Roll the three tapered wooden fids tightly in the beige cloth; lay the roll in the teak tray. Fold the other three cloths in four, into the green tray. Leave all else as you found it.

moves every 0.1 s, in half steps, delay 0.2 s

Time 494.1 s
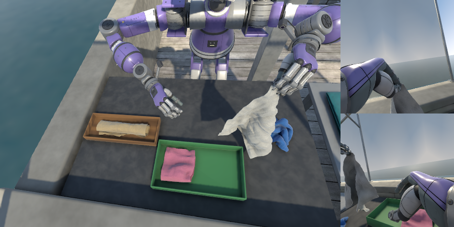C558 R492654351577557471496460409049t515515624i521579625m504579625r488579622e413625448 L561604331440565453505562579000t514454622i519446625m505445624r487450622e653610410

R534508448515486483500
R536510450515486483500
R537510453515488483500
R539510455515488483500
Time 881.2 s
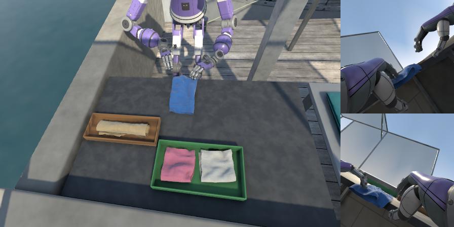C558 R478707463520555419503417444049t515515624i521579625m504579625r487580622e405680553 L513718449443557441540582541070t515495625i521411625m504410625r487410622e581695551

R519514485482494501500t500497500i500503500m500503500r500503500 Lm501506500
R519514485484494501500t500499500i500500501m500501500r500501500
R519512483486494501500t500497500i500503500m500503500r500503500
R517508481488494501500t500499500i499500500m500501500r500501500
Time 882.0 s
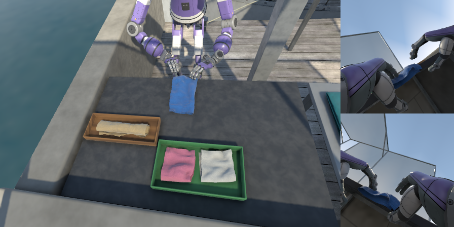C558 R486712457528534410509406468057t515511624i521583625m504583625r487584622e415686545 L513718449443557441540582541070t515495625i521411625m504410625r487410622e581695551

R508500474
R506498474m500499500r500499500
R504494476
R503490480t500501500
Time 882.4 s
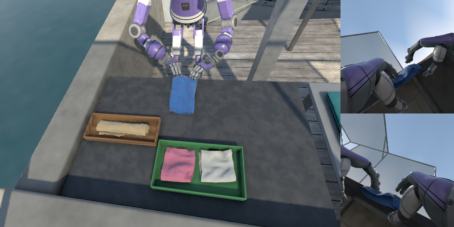C558 R489713451529531409509405470059t515510624i521584625m504584625r487585622e419687541 L513718449443557441540582541070t515495625i521411625m504410625r487410622e581695551

R503484488t500502500r500497500 Lm500507500
R500480496t501507500i500496500m500498500r500495500
R498480500t500503500i500498500m500497500r500498500
R500482502t500504500i500495500m500495500r500496500
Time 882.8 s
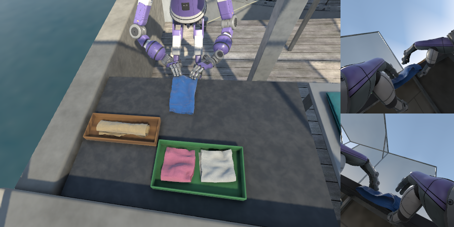C558 R489711447529531410509405470059t515510624i521584625m504583625r487584622e420686539 L513718449443557441540582541070t515495625i521411625m504410625r487410622e581695551

R500486502t500504500i500495500m500495500r500495500
R498492502t500504500i500495500m500495500
R498494502t500504500i500495500m500495500r500495500
Rt500504500i500495500m500495500
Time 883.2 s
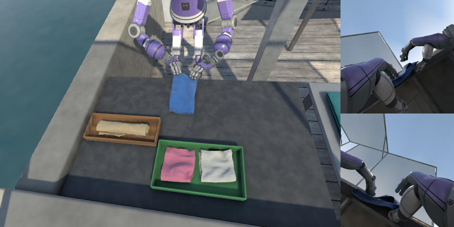C558 R489707447529531410509405470048t515515624i521579626m504579625r487578622e419685539 L513718449443557441540582541070t515495625i521411625m504411625r487410622e581695551

R500498500t499500500i500499500m499500500r500496500
Rt500506499i500496499m500498499r500495500 Lm500506500
Rt500502500i500497500m500497500r500497500
R500500500t500504500i500496500m500495500
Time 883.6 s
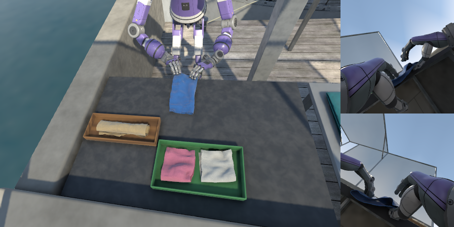C558 R489706448529531410509405470039t515520624i521574626m504573625r487573622e418685540 L513718449443557441540582541070t515495625i521411625m504411625r487410622e581695551

Rt500504500i500498500m500499500r500498500
Rt501513497i500493498m500497499r500496500
Rt500502500i500498500m500499500r500498500
R500500500t500506499i500496500m500497500r500496500
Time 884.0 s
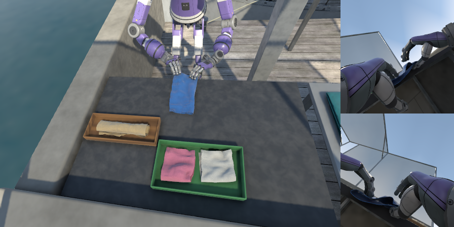C558 R489706448529531410509405470033t515523624i521570625m504570625r487570622e418685540 L513718449443557441540582541070t515495625i521411625m504411625r487410622e581695551

Rt499496502i500501501m500499501r500501500
Rt500501500r500497500
Rt500508498i500496499m500497499r500497500
Rt500499500i500501500m500499500r500499500
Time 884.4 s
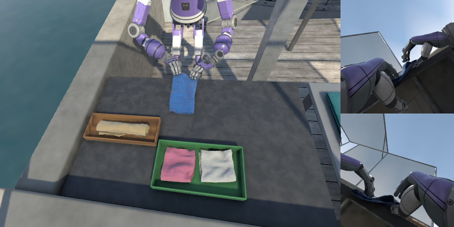C558 R489706448529531409509405470023t515529623i521566625m504568625r487566622e418685540 L513718449443557441540582541070t515495625i521411625m504411625r487410622e581695551

Rt500498501i500501500r500499500
Rt500501500i500499500m500499500r500498500
R500502502t500500501i500499500m500498500r500500499
Rt500504499m500499500r500498500
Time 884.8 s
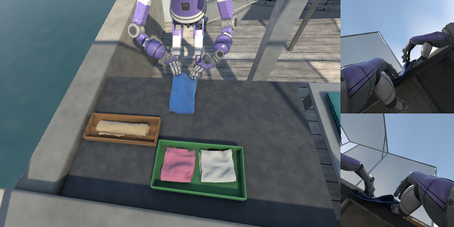C558 R489706448529531410509405470022t515530624i521566625m504567625r487564622e418685540 L513718449443557441540582541070t515495625i521411625m504411625r487410622e581695551

R500500500t501510497i500495499m500497499
Rt500501500i500501500m500500501r500499500
R498500498t500503500i500499500m500499500r500499500
R500504500t499495502i500501501m500499501r500499500 Lm500506499
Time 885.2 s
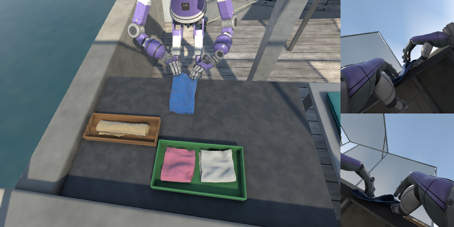C558 R489706448529531410509405470016t516534623i521564625m504565625r487563622e418685540 L513718449443557441540582541070t515495625i521411625m504411625r487410622e581695551

R500506500t499500501i500498501m500495500r500497500
R500508500t499501501i500497501m500495500r500496500
R500508500t500503500i500495500m500494500r500495500
R500508500t500504500i500494500m500495500r500496500
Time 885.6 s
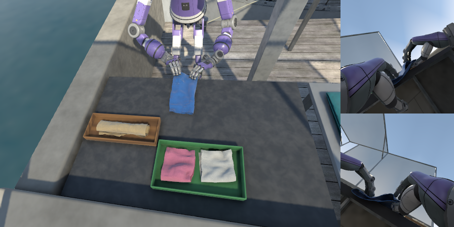C558 R489706448529531410509405470015t515534624i521564625m504564625r487561622e418685540 L513718449443557441540582541070t515495625i521411625m504411625r487410622e581695551

R500508500t500504500i500494500m500495500r500495500
R500506500t500504500i500494500m500494500r500495500
Rt500504500i500494500m500494500r500495500
R500502500t500504500i500493499m500494500r500495500 Lm501506500
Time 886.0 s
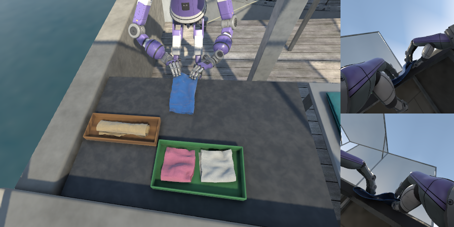C558 R489708448529531409509405470004t515537624i521557626m504556626r487556622e419686540 L513718449443557441540582541070t515495625i521411625m504411625r487410622e581695551

Rt500505500i500493498m500494499r500495500
Rt500507500m500496499
Rt501512496i499492497m501495497
Rt502519493i499489496m501493496
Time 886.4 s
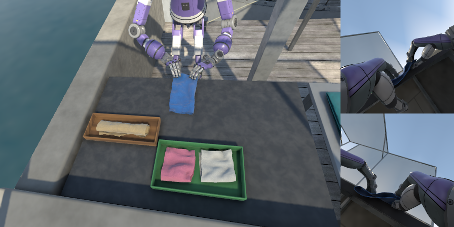C558 R489708448529531409509405470000t515538626i521553626m504552627r487549622e419686540 L513718449443557441540582541070t515495625i521411625m504411625r487410622e581695551

Rt501514495i499491497m501494497 Lm500506500
hold
hold
Rt501516495i499491497 L500494502
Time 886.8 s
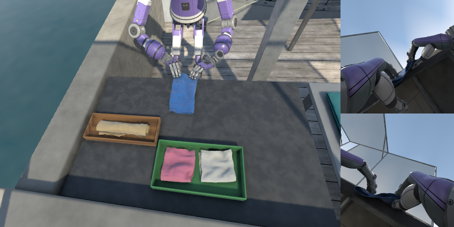C558 R489708448529531410509405470000t515537626i521552626m504551626r487547622e419686540 L513718449443557441540582541070t515495625i521411625m504411625r487410622e581695551

Rt502518494 L500484504
L501476508m500505500
L505472510502500500500t500499500i500501500m500499500r500501500
Ri499491497 L513472513504500500500m500496500
L521476516506498502500i500502500r500502500
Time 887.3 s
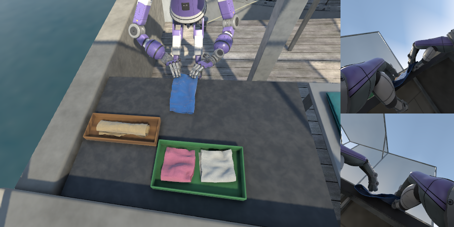C558 R489708448529531410509405470000t515537626i521551626m504551626r487547622e419686540 L513715450443557441540582541067t515495625i521411625m504416625r487410622e584694551

L525482516506496502500t500498500m500499500
Rm500494497 L527484514506496502500t500493500i500504500m500503500r500502500
L529490514508498503500t500499500i500501500m500501500
L529494516508498503500t500493500i500505500m500503500
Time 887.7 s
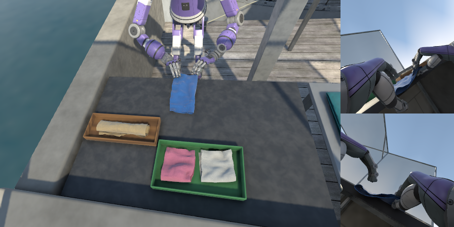C558 R489708448529531410509405470000t514537626i521551626m504551626r487547622e419686540 L517710453443559442538581545067t515494625i521412625m504413625r487412622e592691553

L523496512506496502500t500502500i500499500m500499500
L516498507t500501500i500499500
L506500502i500498500
hold
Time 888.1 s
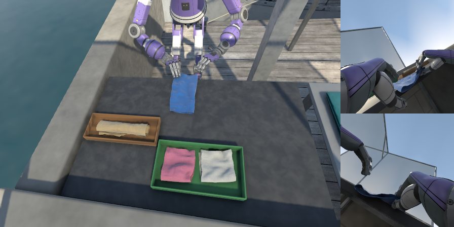C558 R489708448529531410509405470000t514537626i521551626m504550626r487547622e419686540 L523708456444561444536579550059t515489625i521416625m504415625r487413622e597687556

hold
L500500500
R500498500 L502498500r500501500
R500488498502500502500 L510488499502500502500
R498474496506500502500 L518478497506498502500t500501500
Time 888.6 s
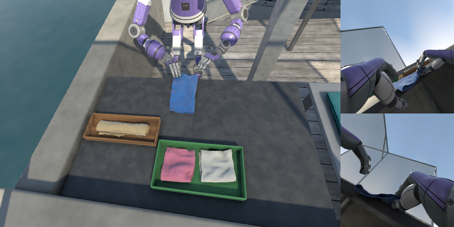C558 R489708448529531410509405470000t514537626i521551626m504550626r487547622e419686540 L524708457444561444536579550063t515492625i521414625m504414625r487413622e598687557

R497460492512500501500 L526468496508496503500t500496500i500503500m500501500
R497452492514498501500 L528460494508496503500t500499500i500501500r500501500
R495446490516498501500 L529456492510498503500t500495500i500503500m500502500
R495442488516500499500t502519493i500490496e472478494 L527454492510498505500t500501500i500501500r500501500
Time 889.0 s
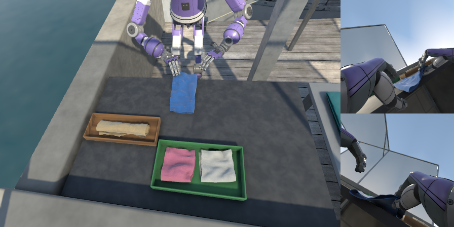C558 R489702447529537412510407464000t514537626i521551626m504550626r487547622e416684540 L528703456444562446534577554061t515491625i521415625m504414625r487414622e603683556

R493442487516500499500 L523458492510498505500i500501500
R493444485516498499500t502520493 L515462491510498505500t500501500r500501500
R493444483516498497500 L511462489508500505500
R491446481516498497500t502521493i498489496m501493497 L511464489508500505500m500501500r500501500
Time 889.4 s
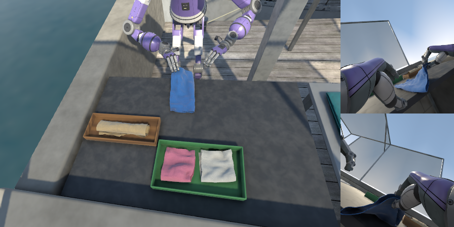C558 R487691445529547417510412454000t515538626i522551626m504551626r487547622e410680540 L533694454443565450531574560059t515490625i521417625m504416625r487415622e613673551

R491448479518498497500 L511466489508500505500t500497500i500502500
R489446479518498495500t502521492 L509468489508502505500t500499500i500501500r500501500
R489448479516498495500t502523492i497488495m500492496e476448464 L507470488508502505500t500496500i500503500m500501500
R489448479516498495500 L505468488508500507500t500500499i500501500r500501500
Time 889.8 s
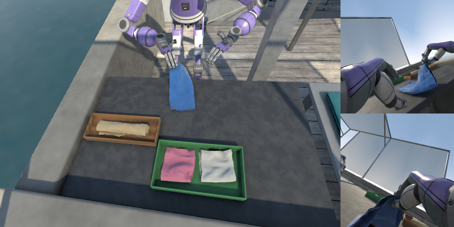C558 R486679441532557424509418443000t515538626i523550626m504551627r487547622e406673534 L536686452440566454528571564057t515489625i521418625m504417625r487416622e619664546

R489448479518498495500t502524491 L503468488508500507500i500499500
R487448481518498495500i498487495 L503468488508500507500t500501500i500499500r500501500
R489446483519500493500t503524491m502492496 L503466488510500507500
R489446485519500493500 L501466488510500507500m500501500r500501500
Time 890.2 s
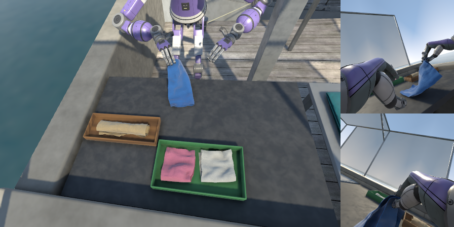C558 R483668437535564432507426433000t514539626i521551626m503551626r487547622e401662527 L536679450437566458526568568055t515488624i521418625m504417625r487417622e622657541

R487448485519500493500t503526490i498485494m502491496e485440479 L497466488510500505500
R485446485519500491500t503527489m501491495 L495464488510500507500m499500500r500501500
R483444487519502491500t503528488i498484493m501490495 L495464486510500507500i500501500m500501500
R483446489519502491500 L495464486510498507500t500499500
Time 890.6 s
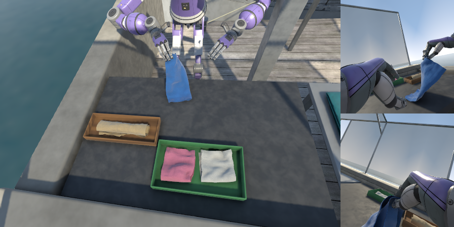C558 R481657434539571441504435424000t514538626i520551626m504551627r487547622e398650522 L536672447434566463523564573055t515488625i521418625m504418625r487417622e624648536

R483446489519502489500t504529488 L493462485510498507500t500495500i500503500m500502500
R483446489519500487500 L491462487511500509500t500499500i500501500m500501500r500501500
R484446493517500487500t503530487m499489494 L491462485511500509500
R484444497517502487500e492450497 L491458485513500511500
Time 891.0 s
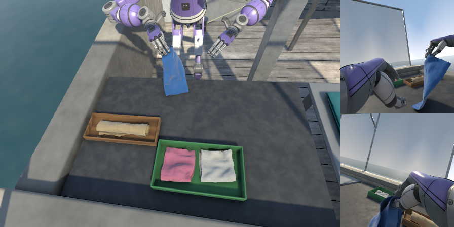C558 R477646432544575451498446416000t515539625i526548625m506551627r487547622e396639519 L534664445431565467519560578052t515486625i521420626m504419625r487418622e625641531

R486446501519502487500e494452498 L487456485513500511500
R486446505519502487500t505530487 L483456483515502513500
R485446509517500487500m502489494 L477456482517504515500
R485450509515500485500 L477456482517504517500
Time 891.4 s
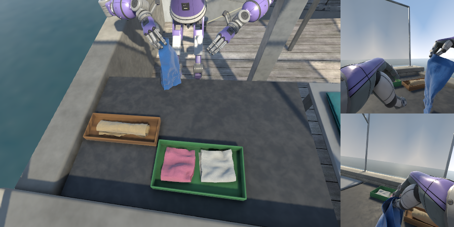C558 R474634432551577460493458410000t513540625i526548625m503551627r487547622e395630519 L532655442426562474514553584052t515487625i521420625m504419625r487419622e625634526

R489462509513502489500 L481466487513504515500e492474475
R493474508509502493500 L487478491507502509500e493482483
R498486504 L494486494504500504500e497490492
L498496498502500502500
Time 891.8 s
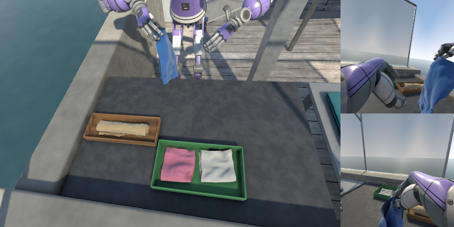C558 R472625434557575467488468406000t513541625i526548625m502551627r487547622e394624519 L527648439419556482512545589052t515487625i521420625m504419625r487419622e623629520

hold
hold
hold
hold
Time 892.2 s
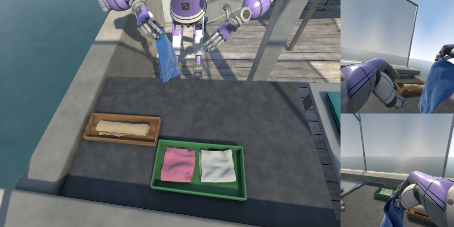C558 R472624434558575468488469406000t513541625i526548625m502551627r487547622e394623520 L527646439418555483511544589052t515487625i521420625m504419625r487419622e623627519

hold
hold
hold
hold
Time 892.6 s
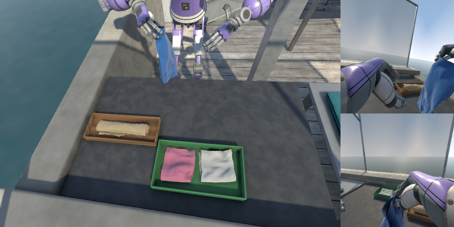C558 R472624434558575468488469406000t513541625i526548625m502551627r487547622e394623520 L527646439418555483511544589052t515487625i521420625m504419625r487419622e623627519

hold
hold
hold
hold
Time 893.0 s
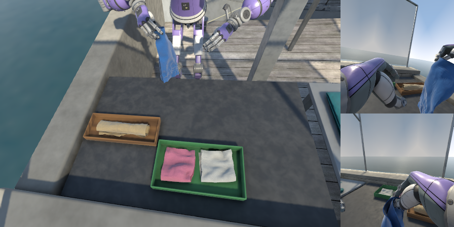C558 R472624434558575468488469406000t513541625i526548625m502551627r487547622e394623520 L527646439418555483511544589052t515487625i521420625m504419625r487419622e623627519

hold
hold
hold
hold
hold
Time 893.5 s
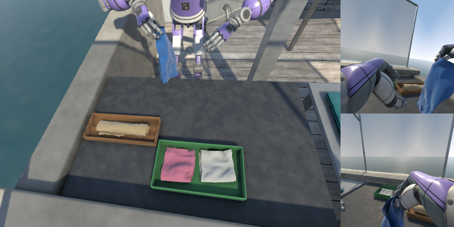C558 R472624434558575468488469406000t513541625i526548625m502551627r487547622e394623520 L527646439418555483511544589052t515487625i521420625m504419625r487419622e623627519

hold
hold
hold
hold
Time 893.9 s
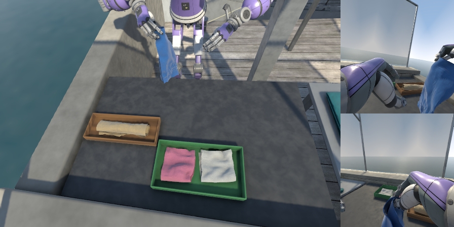C558 R472624434558575468488469406000t513541625i526548625m502551627r487547622e394623520 L527646439418555483511544589052t515487625i521420625m504419625r487419622e623627519

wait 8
R500500500502504504500 L496500500
R498498500505508510500 L492502501
R498498500507510517500 L490504501
R498498502507512521500 L490504501
R498498502506514523500 L488502501
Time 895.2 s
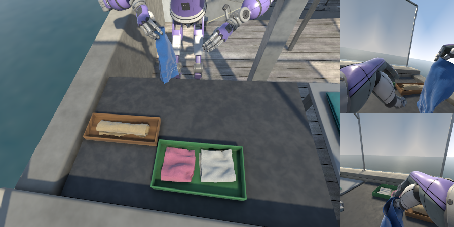C558 R472624434554577468486470406000t513541625i526548625m502551627r487547622e395622519 L526646439418555483511544589052t515487625i521420625m504419625r487419622e622628519

R498496500506514523500 L488502501
R496498500508516523500 L486504501
R498498500508516523500 L486504501
R498498500509514521500 L486504503
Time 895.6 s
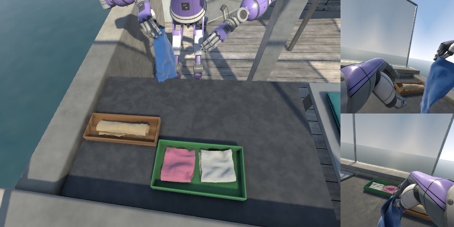C558 R471624434539586467482472406000t513541625i526548625m502551627r487547622e398617514 L523647439418555483511544589052t515487625i521420625m504419625r487419622e622630517

R498500502509514521500 L488504503
R496498502506514523500 L486502501
R498498500506514523500 L486502501
R498498500507514521500e531468482 L488504501
